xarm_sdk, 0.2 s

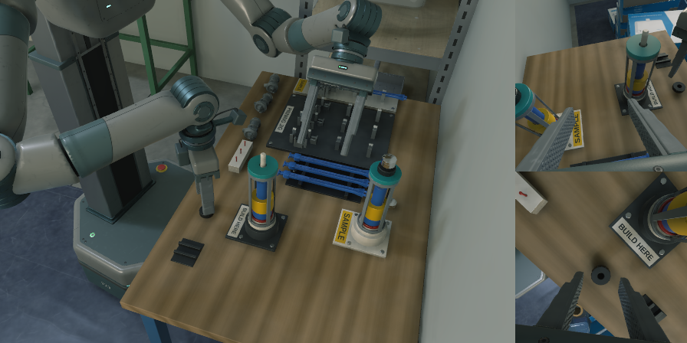R 518 -268 50, 0 0 -100, 74 -67 0, 52. L 715 -123 184, 10 -69 -72, -99 -14 0, 78. Camera 939 -780 787, -35 61 -71, 87 50 1
right.set_servo_cartesian([517.5, -268.1, 50.4, 179.9, 0.1, 48.0])
right.set_gripper_position(345)
left.set_servo_cartesian([715.4, -122.5, 184.2, -179.9, -44.1, -82.2])
left.set_gripper_position(517)

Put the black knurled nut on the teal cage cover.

right.set_servo_cartesian([517.0, -268.1, 21.7, 179.9, 0.0, 48.0])
left.set_servo_cartesian([715.6, -122.7, 184.2, -179.8, -44.1, -82.2])
